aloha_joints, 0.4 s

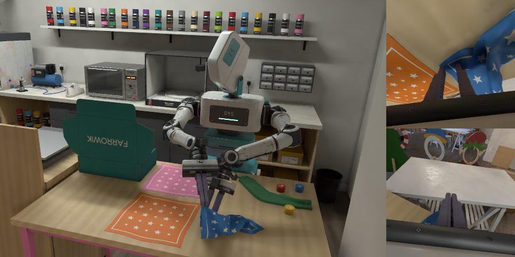R joints 80 1 -67 46 -141 38 30, 814 37 191, 84 35 -41, 38 -93 0, 2. L joints 91 16 -104 74 -109 52 -134, 659 18 22, 51 -20 -84, 38 93 0, 26. Torso joints 318. Base. Camera 1704 224 747, -92 -24 -32, -27 96 4
[1.588, 0.276, -1.808, 1.291, -1.906, 0.909, -2.340, 0.20, 1.401, 0.025, -1.162, 0.797, -2.458, 0.659, 0.521, 0.01, 0.318, 0.000, 0.000, 0.000]

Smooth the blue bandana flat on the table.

[1.580, 0.274, -1.811, 1.288, -1.913, 0.903, -2.337, 0.16, 1.401, 0.025, -1.162, 0.797, -2.460, 0.660, 0.523, 0.00, 0.318, 0.000, 0.000, 0.000]
